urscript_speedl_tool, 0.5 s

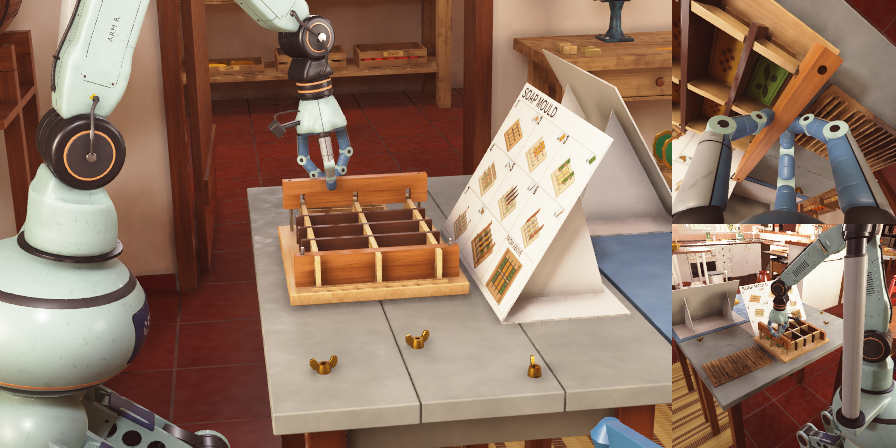R -25 511 1806, 13 99 -2, -11 3 99, 10, tips 0 -20 146, 5 8 141, -6 8 142. Base. Camera 622, -1 31 95, 100 3 0

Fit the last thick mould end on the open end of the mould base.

speedl(in_tool([0.003, 0.001, 0.024, 0.00, 0.00, 0.00]), a=5)
rq_move(255)
set_thumb([0.000, 0.000, 0.000])
set_index([0.000, 0.000, 0.000])
set_middle([0.000, 0.000, 0.000])
set_base([0.000, 0.000, 0.000])
